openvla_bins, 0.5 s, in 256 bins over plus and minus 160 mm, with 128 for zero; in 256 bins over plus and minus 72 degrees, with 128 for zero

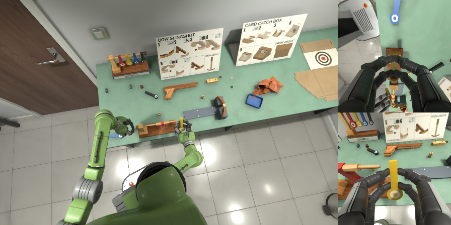R 77 71 1109, -18 -63 75, 98 -15 11, 10, tips 18 -15 145, 18 11 146, -18 12 146, -18 -14 146. L -227 92 1066, 25 23 94, -18 -94 28, 0, tips 19 6 146, 18 -7 146, -18 -8 146, -18 4 146. Base. Camera 2052, 0 -28 -96

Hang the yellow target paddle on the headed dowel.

114 132 126 128 128 129 0 128 128 128 128 128 128 128 128 128 128 128 128 133 128 130 128 128 128 0 128 128 128 128 128 128 128 128 128 128 128 128 128 128 128
